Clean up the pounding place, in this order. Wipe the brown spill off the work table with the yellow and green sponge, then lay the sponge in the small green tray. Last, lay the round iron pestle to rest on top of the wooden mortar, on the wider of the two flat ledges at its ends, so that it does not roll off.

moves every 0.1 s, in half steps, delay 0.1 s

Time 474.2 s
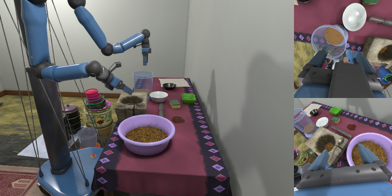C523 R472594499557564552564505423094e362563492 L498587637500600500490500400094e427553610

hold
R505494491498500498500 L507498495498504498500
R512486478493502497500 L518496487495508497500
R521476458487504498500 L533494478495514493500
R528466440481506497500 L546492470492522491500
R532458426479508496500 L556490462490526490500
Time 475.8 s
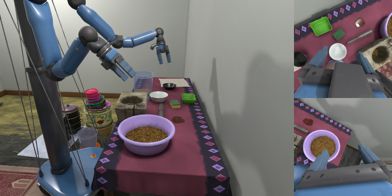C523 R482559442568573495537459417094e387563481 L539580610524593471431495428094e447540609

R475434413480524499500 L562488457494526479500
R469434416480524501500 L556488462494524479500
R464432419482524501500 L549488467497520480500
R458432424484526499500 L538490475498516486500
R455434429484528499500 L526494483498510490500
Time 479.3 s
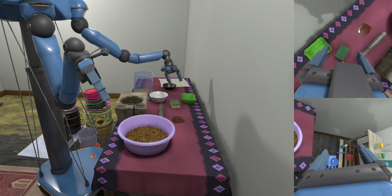C523 R463567405555564447502435424094e400595465 L557616597534585459415509448094e458565608

R500538500e498540500 L500538500e500540500
R500536500e500540500 L500536500e500540500
R500536500e500540500 L500538500e498542500
R500540500e498540500 L500540500e498542500
R500540500e498540500 L500540500e498542500
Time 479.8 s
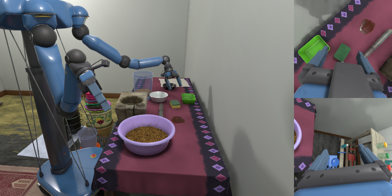C523 R463578405555564447502435424094e400606465 L557627597534585459415509448094e458576608

R500538500e500540500 L500538500e500540500
R500538500e500540500 L500538500e500542500
R498540500e498542500 L498540500e498542500
R498538500e498540500 L498538500e498542500
R500534500e502538498 L500534502e500540500
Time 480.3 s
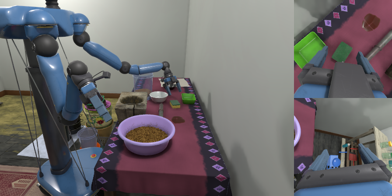C523 R463589405555565447502435424094e400617465 L557638597534585459415509448094e458587608

R500526500e509536492 L500526502e500540500
R500518500e507526493 L500518500e500530500
hold
R500502500
hold
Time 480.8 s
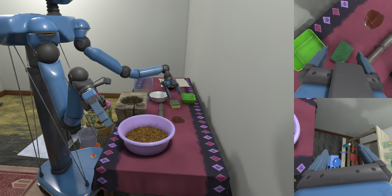C523 R463594405555564447502435424094e401625464 L557643597534585459415509448094e458596608

R498502500
L500502500
hold
L502514500
L506534497
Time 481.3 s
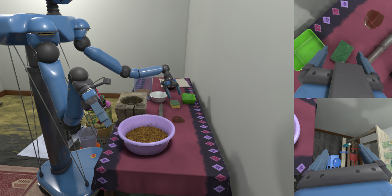C523 R463594405555565447502435424094e401625464 L557644597534585459415509448094e458595608

L505548495
L506552497
L502548498
L500540500
L500526500
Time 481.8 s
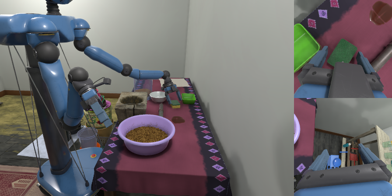C523 R463594405555565447502435424094e401625464 L558657596534585459415508448094e461592608

hold
hold
L500500500500498500460
L500500500500498500460
L498500500500500500460
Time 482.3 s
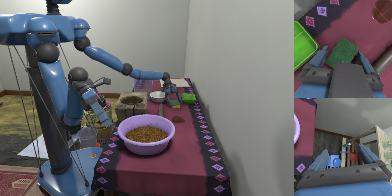C523 R463594405555565447502436424094e401625464 L558659596534585459415509447094e462591608

hold
hold
L500498500500500500466
hold
hold
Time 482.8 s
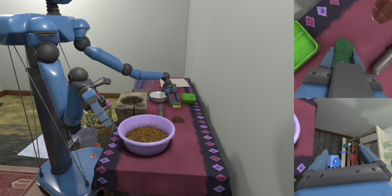C523 R463594405555565447502436424094e401625464 L558659596534585459415509448050e461591608

hold
hold
L501486494500498500500
L501470482500492500500
L503466457498482502500
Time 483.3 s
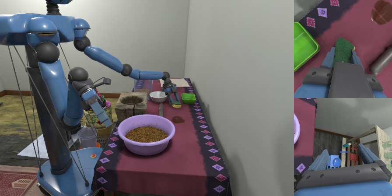C523 R463594405555565447502435424094e401625464 L558657596535585459416509446050e461592607

L501472433496472503500
L501480415494466503500
L502486406494464503500
L504492404496464503500
L504500408497464505500
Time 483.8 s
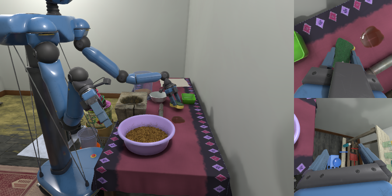C523 R463594405555565447502436424094e401625464 L559651575543584468435504424050e454602596

L502508427495466505500
L502516451494470503500
L500526476496482501500
L500528490500492500500
L500518498500498500500
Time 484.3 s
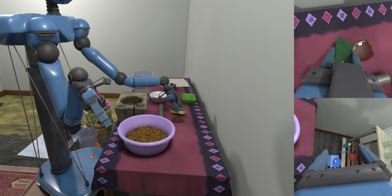C523 R463594405555565447502436424094e401625464 L559655560548585476456500410050e452603586

hold
hold
hold
hold
L497514492
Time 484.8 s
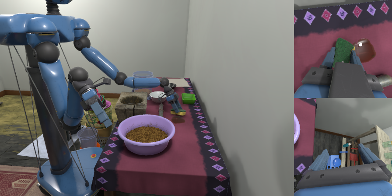C523 R463594405555565447502436424094e401625464 L559657560548585477456500410050e452603585

L493528481
L488522464
L481512450
L478508441
L479508439
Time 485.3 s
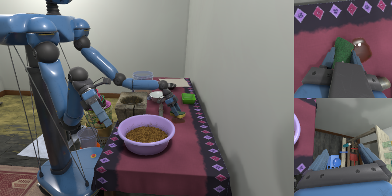C523 R463594405555564447502435424094e401625464 L557660552549584477456501410050e451604582

R502500500 L479508439
L478508441
L478506441
L477506439
R500500498 L480508441
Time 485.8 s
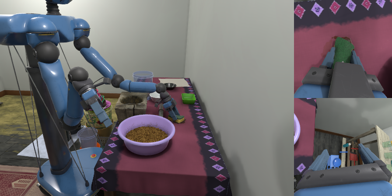C523 R463594405555565447502435424094e401625464 L552660536549584477456501410050e448605576

L486508444
L508506452
L531506466
L536506500
L532506531
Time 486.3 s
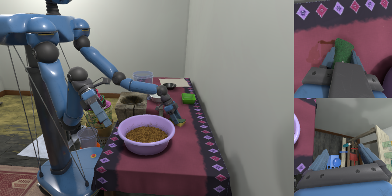C523 R463594405555564447502435424094e401625464 L554660525548585477456501410050e452598569

L527504550
L522504559
R500500502 L521504561
R500500502 L519504564
L519504562
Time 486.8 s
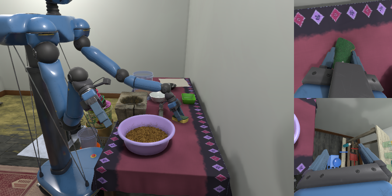C523 R463594405555565447502436424094e401625464 L561660538548584476456500410050e457594574

L518506560
L518506560
L518504560
L516504556
L512504549
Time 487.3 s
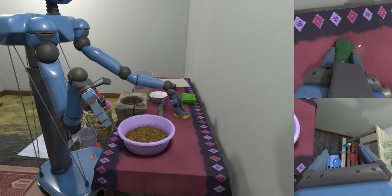C523 R463594405555565447502436424094e401625464 L566660553548584476456500410050e461591581

L507504531
hold
hold
hold
L501486506
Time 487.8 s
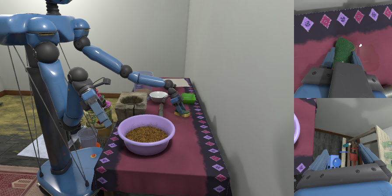C523 R463594404555565447502436424094e401625464 L567660558548584476456500410050e463589584

L504464511502498500500
L508442525500492500500
L514428536500486500500
L519422550500484498500
R500500500 L523420561500484498500
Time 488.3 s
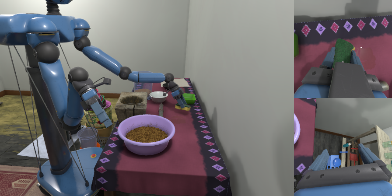C523 R463594405555565447502435424094e401625464 L569646564550584480462500407050e461592586

L526422567500482498500
L528424570499478496500
L528428568499476496500
R498498500 L528424570501476496500
L526424569499476496500
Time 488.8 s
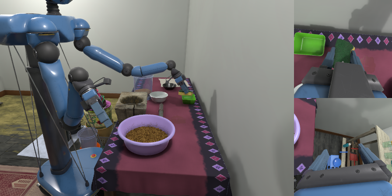C523 R463594405555565447502436424094e401625464 L577625583555583490481500402050e464588592

L526426571499474496500
R500500500 L526426571500476498500
L526426571500476498500
L526424569501478496500
L524426567501480496500
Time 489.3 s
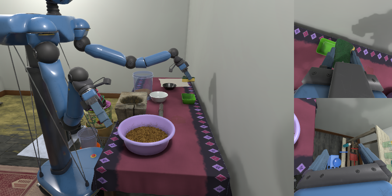C523 R463594405555565447502435424094e401625464 L584605602558581503505500400050e471575597

L521434561500484498500
L517444552500488498500
L513458538500492498500
L510472525500496500500
L506486511
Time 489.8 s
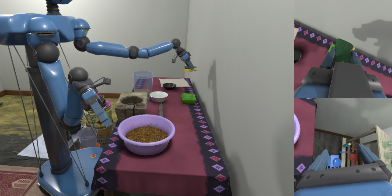C523 R463594405555565447502435424094e401625464 L589590616559580510517500401050e476558603

L500496502
hold
hold
R500502500 L500502500
R500508500e498510500 L500508500e500514500
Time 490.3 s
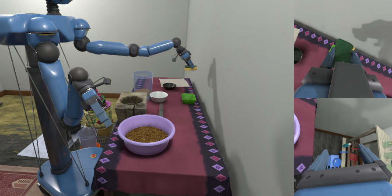C523 R463594405555565447502435424094e401625464 L590589617559580510517500401050e476554604

R500518500e500522500 L498518500e500526500
R500530500e500532498 L500530500e500534500
R500538500e498540500 L502536500e500538500
R500546500e495544505 L500544500e500544498
R498550500e491544508 L500550500e500546498
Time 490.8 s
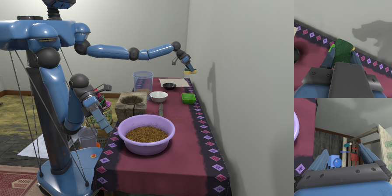C523 R463602405555564447502435424094e401631464 L590597617559580510517500401050e476561604

R498544500e495542505 L500544500e500544498
R500538500e498540500 L500538500e500542500
R500538500e500540500 L500538500e500540500
R500540500e498540500 L500540500e500542500
R500536500e500540500 L500536500e500540500
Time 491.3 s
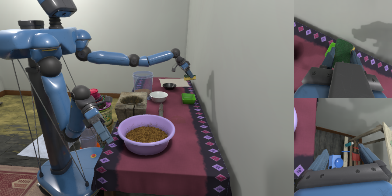C523 R463615405555565447502435424094e400643466 L590609617559580510517500401050e476573604

R500534500e502538498 L500536500e500540500
R500538500e500540500 L500538500e500540500
R500538500e500540500 L500538500e500540500
R500538500e498540500 L500538500e500542500
R498536500e500540500 L500536500e500540500
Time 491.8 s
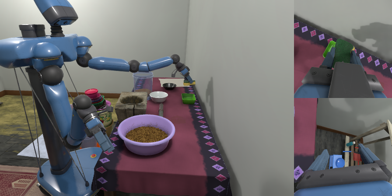C523 R463625405555565447502435424094e400654465 L590620617559580510517500401050e476584604

R498538500e498540500 L498538500e500540500
R500536500e500538500 L498536500e500538500
R500536500e500538500 L500536500e500538500
R500536500e500538498 L500534500e500538500
R500538500e500540500 L500536500e500540500
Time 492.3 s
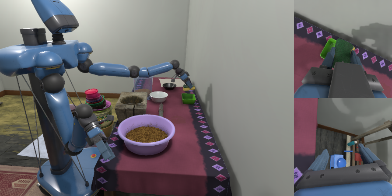C523 R463636405555565447502435424094e400665465 L590631617559580510517500401050e476595604

R500540500e498540500 L500540500e500540500
R500538500e498540500 L500538500e500540500
R500536500e500538500 L500536500e500538500
R498532500e503538495 L500532500e500536500
R498524500e508534490 L500522500e502532500
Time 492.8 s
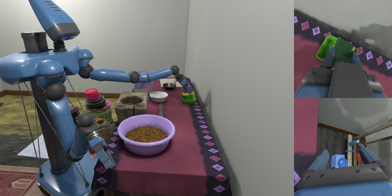C523 R463647405555565447502435424094e400675465 L590641617559580510517500401050e476605604

R500512498e505520493 L500512500
R500504500e500506498
L498500500
hold
hold
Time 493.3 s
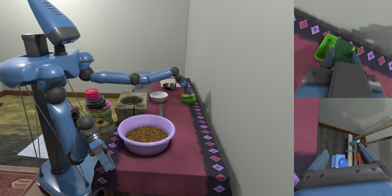C523 R463649405555564447502435424094e401680464 L590643617559580510517500401050e476609604

hold
L492516503
L487534506
R500500500 L491546506
L498548500
